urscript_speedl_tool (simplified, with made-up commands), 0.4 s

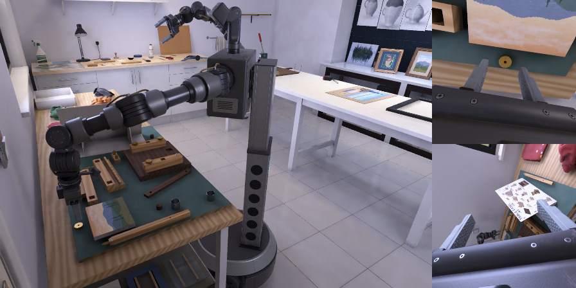R -333 146 1808, -73 50 -46, 16 78 61, 110. L -479 658 801, 0 100 1, 44 1 -90, 54. Base. Camera 736, 1 43 90, 100 -1 0

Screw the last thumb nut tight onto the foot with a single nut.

right: speedl(in_tool([0.000, 0.000, 0.000, 0.00, 0.00, 0.00]), a=5)
right: rq_move(0)
left: speedl(in_tool([-0.009, 0.008, 0.067, -0.01, 0.02, -0.13]), a=5)
left: rq_move(131)
set_base([0.000, 0.000, 0.000])
